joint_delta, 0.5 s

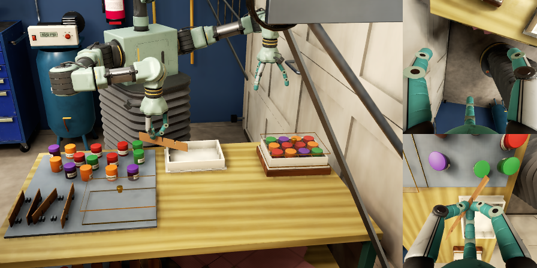R joints 96 47 -89 114 -123 116 91, 449 -222 138, -1 -2 -100, -46 89 -1, 0, tips 0 -10 146, 6 4 146, -6 4 146. L joints 115 51 -100 97 -114 120 -73, 490 306 235, 0 0 -100, 22 -98 0, 142, tips 0 82 147, 71 -41 147, -71 -41 147. Torso joints 285. Base. Camera 1525 -884 769, -69 56 -45, 63 78 0

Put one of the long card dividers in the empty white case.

R474313486456500463429500t500513493i486490490m514491491 L500500500501500500500500 B500500500
